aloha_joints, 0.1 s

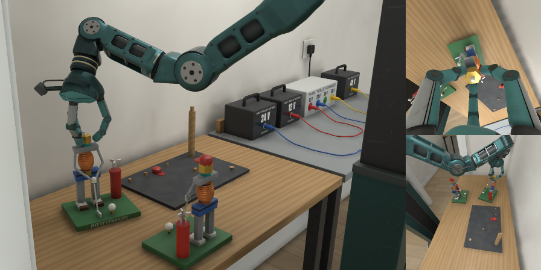R joints -23 45 66 42 -106 103, 533 268 197, 0 0 -100, 39 -92 0, 32, tips 0 -24 152, 21 12 152, -21 12 152. Torso joints 753. Camera -384 936 606, 60 -72 -34, -77 -64 2
[-0.400, 0.779, 1.150, 0.730, -1.844, 1.806, 0.22, 0.000, -0.024, 0.152, 0.021, 0.012, 0.152, -0.021, 0.012, 0.152, 0.753]

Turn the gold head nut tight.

[-0.403, 0.851, 1.005, 0.740, -1.961, 1.547, 0.17, 0.000, -0.020, 0.152, 0.017, 0.010, 0.152, -0.018, 0.010, 0.152, 0.753]
